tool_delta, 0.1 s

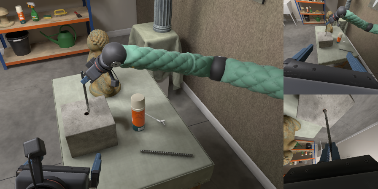R -238 576 817, -65 71 26, -38 -1 -92, 9. L -156 419 312, -5 45 89, 99 10 0, 110. Camera 925, -1 63 78, 100 1 0

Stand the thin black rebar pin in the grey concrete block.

R494500512500500499491 L500500500500500500500
